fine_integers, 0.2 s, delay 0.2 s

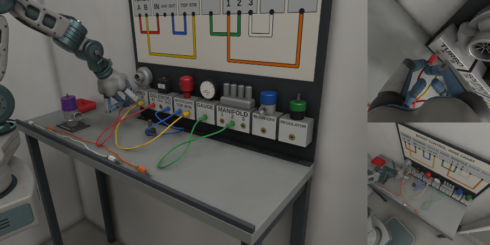R 575 228 89, 52 17 -84, 22 -97 -7, 19, tips 0 -18 162, -2 0 150, 0 20 124, -21 0 124. Base. Camera 60 -771 431, 57 74 -36, 78 -63 -5
57503,22786,8902,-28816,-2915,-8351,1939,0,-1803,16151,-188,0,15005,0,2036,12398,-2071,0,12444,0,0,0

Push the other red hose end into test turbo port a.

59257,23061,9077,-28794,-2880,-8432,443,0,849,14680,-132,0,15058,0,2117,12470,-2047,0,12395,-16,0,5
